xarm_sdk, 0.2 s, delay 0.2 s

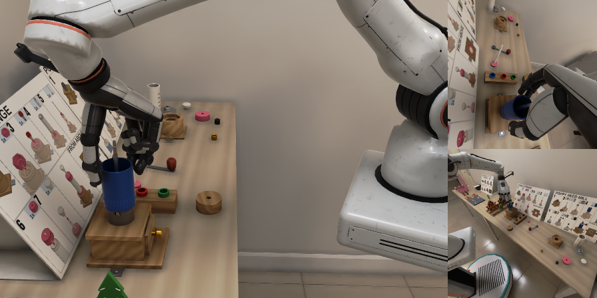R 579 310 185, 3 15 -99, -20 -97 -15, 72, tips 21 20 177, 33 113 178, 9 113 178, -14 58 92, -31 56 83. Base. Camera 104 915 606, 35 -82 -45, -91 -40 2
arm.set_servo_cartesian([579.0, 309.6, 185.2, -171.4, 0.3, -11.9])
arm.set_gripper_position(448)
arm.move_thumb(21.4, 20.0, 176.9)
arm.move_index(33.5, 113.1, 177.7)
arm.move_middle(8.8, 113.2, 177.8)
arm.move_ring(-13.8, 57.8, 91.9)
arm.move_little(-30.6, 55.6, 83.2)
base.move(0.0, 0.0, 0.0)

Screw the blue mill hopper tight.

arm.set_servo_cartesian([578.1, 310.0, 185.5, -172.1, 0.1, 41.1])
arm.set_gripper_position(443)
arm.move_thumb(20.7, 19.9, 176.9)
arm.move_index(33.5, 112.1, 177.7)
arm.move_middle(8.8, 113.4, 178.3)
arm.move_ring(-13.8, 56.8, 93.9)
arm.move_little(-30.3, 55.1, 84.3)
